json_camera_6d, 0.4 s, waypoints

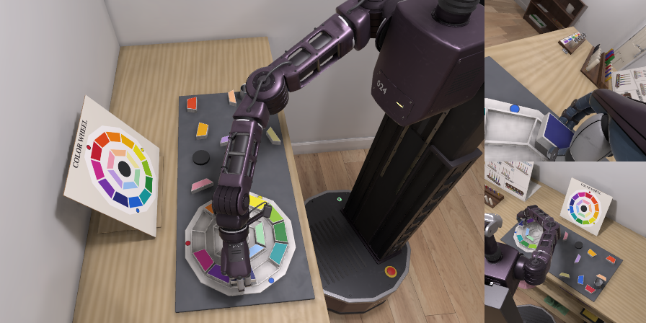R 1 262 846, 2 59 80, 9 80 -59, 27, tips 13 20 104, 20 59 105, 6 60 105, -9 35 47, -18 35 42. Base. Camera 893, -2 -59 -81
{"arm": {"position": [0.001, 0.262, 0.846], "rotation": [0.996, -0.079, 0.037, 0.085, 0.801, -0.592], "gripper": 0.027, "thumb": [0.013, 0.020, 0.104], "index": [0.020, 0.059, 0.105], "middle": [0.006, 0.060, 0.105], "ring": [-0.009, 0.035, 0.047], "little": [-0.018, 0.035, 0.042]}, "base": [0.000, 0.000, 0.000]}

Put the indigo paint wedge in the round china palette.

{"arm": {"position": [0.003, 0.268, 0.854], "rotation": [0.996, -0.079, 0.037, 0.085, 0.801, -0.592], "gripper": 0.012, "thumb": [0.014, 0.032, 0.101], "index": [0.019, 0.053, 0.104], "middle": [0.005, 0.054, 0.103], "ring": [-0.009, 0.035, 0.047], "little": [-0.018, 0.035, 0.042]}, "base": [0.000, 0.000, 0.000]}
